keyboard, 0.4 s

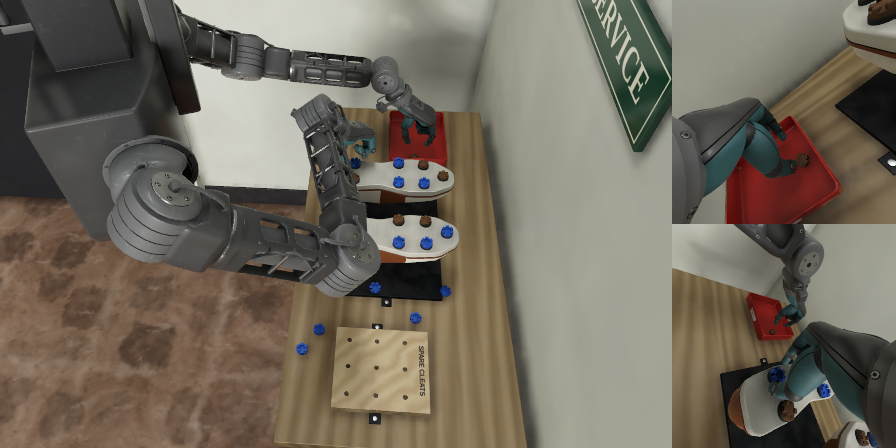R 42 936 933, 9 99 -7, 75 -3 66, 21, tips 19 22 124, 15 72 125, 6 43 73, -10 40 66. L 215 1034 1098, -1 100 0, -99 -1 16, 22, tips 15 -22 124, 15 -73 125, 7 -44 74, -10 -40 66. Base. Camera 1107, -1 79 62, 100 1 0

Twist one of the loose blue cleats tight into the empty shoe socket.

R> a2 f2 i2 q17 j4 x1 thumb -2 0 0
